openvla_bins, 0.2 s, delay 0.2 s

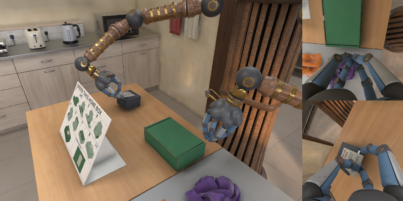R -187 -48 1221, 68 54 49, -70 68 22, 0, tips 0 15 152, 47 0 178, 0 25 185, -132 0 166. L 248 150 816, -29 79 54, 19 -50 84, 0, tips 0 10 179, 12 -1 180, -2 -10 179, -13 1 179. Base. Camera 1487, -1 -87 -50

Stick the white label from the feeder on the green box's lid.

128 128 127 128 128 128 0 128 128 127 128 128 128 128 128 128 128 128 128 128 128 128 128 128 128 0 128 128 128 129 128 128 129 127 128 128 128 128 128 128 128
